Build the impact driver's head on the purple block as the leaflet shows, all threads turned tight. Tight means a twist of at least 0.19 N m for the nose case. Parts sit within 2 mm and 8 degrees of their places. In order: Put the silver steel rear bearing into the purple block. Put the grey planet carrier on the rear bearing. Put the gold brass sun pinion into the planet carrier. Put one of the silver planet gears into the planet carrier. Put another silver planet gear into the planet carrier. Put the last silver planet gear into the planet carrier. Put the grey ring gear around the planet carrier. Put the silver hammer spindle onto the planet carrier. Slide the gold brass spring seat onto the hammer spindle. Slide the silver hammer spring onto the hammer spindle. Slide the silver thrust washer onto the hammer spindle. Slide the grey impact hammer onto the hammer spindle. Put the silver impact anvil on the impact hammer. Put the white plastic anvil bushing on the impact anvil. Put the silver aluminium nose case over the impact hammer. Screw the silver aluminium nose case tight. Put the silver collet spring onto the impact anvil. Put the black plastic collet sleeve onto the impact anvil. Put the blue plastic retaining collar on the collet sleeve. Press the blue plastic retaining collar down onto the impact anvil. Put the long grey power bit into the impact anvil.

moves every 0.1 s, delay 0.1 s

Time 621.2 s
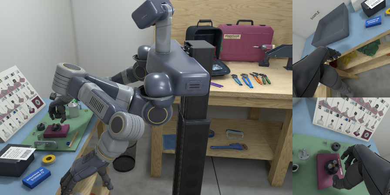C525 R391653510495599491413501550047t518510622i518589625m505554606r490540566l478539559e447629569 L463629374500600500600500509096t515512623i521394624m504394625r487393622l472396602e441567428

Rt498490499i504506499m501528503
Rm500511499
hold
hold
Rm500501500
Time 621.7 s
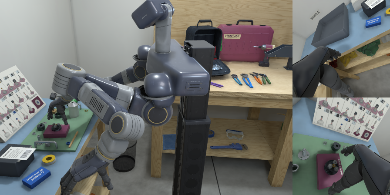C525 R391653510495599491413501550096t516488623i524605624m506606625r490540566l478539559e447629569 L463629374500600500600500509096t515512623i521394624m504394625r487393622l472396602e441567428

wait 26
R500495503500499499500t499509501i500493501m500494500
R499491506500498499500t499516501i500486501m500487500
R497490513501496500500i500486501m500487501
R494491519501494500500t500512500i500489500m500487500
R492492526501492500500t500511500i500489500m500488500
